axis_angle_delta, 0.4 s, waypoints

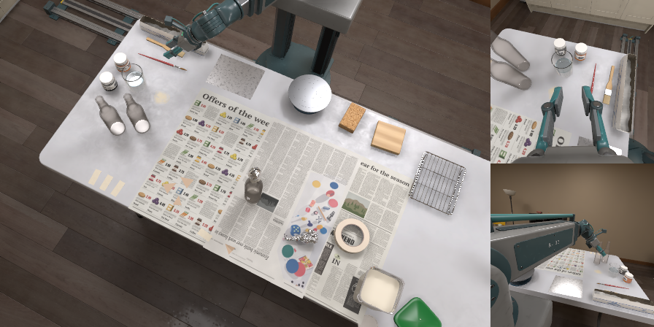R 565 -315 213, 23 -67 -70, -95 -32 0, 34. Base. Camera 1267 319 1436, -33 -15 -93, -44 90 1

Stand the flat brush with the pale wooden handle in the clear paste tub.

position: -5.9 -8.5 -6.1; rotation: 0.13 0.05 -0.99 9.7
base: 0.0 0.0 0.0
